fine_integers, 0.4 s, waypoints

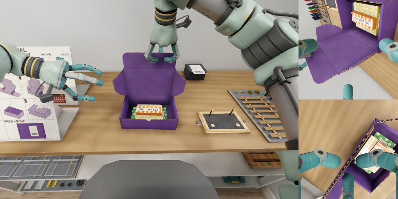R 563 -45 271, 35 -1 -94, -94 2 -35, 26, tips 0 -21 132, 18 10 132, -18 10 133. L 457 191 224, 22 -83 -51, -34 43 -84, 99, tips 0 58 146, 50 -29 146, -50 -29 146. Base. Head 0 43. Camera 109 2 474, 73 0 -68, 0 -100 0
56350,-4531,27092,-20118,20525,-3701,2552,0,-2077,13220,1800,1033,13231,-1803,1028,13258,45687,19123,22396,-6401,26353,-15461,9943,0,5793,14625,4980,-2888,14616,-4977,-2907,14636,0,0,0,-6,7429

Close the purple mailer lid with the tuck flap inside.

56345,-4501,27108,-20115,20533,-3708,1608,0,-1577,13220,1400,833,13231,-1403,828,13258,45657,19143,22410,-6398,26350,-15462,9953,0,5735,14682,5009,-2898,14616,-5004,-2932,14635,4,-12,1,1,7428
